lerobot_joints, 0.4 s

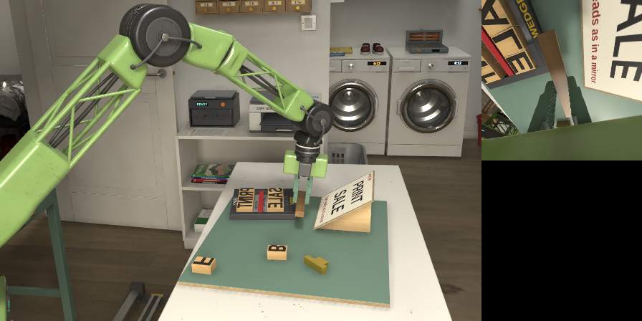R joints -4 44 83 3 60 -56, 939 70 64, -11 4 -99, 84 -53 -11, 21. Torso joints 551. Base. Camera 284 -1084 651, 37 87 -33, 92 -40 -3
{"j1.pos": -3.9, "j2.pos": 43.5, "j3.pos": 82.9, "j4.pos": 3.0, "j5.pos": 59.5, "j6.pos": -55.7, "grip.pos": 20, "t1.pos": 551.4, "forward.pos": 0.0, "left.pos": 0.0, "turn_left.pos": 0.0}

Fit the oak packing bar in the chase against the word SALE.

{"j1.pos": -9.3, "j2.pos": 45.8, "j3.pos": 79.0, "j4.pos": 4.1, "j5.pos": 60.2, "j6.pos": -54.9, "grip.pos": 15, "t1.pos": 551.4, "forward.pos": 0.0, "left.pos": 0.0, "turn_left.pos": 0.0}
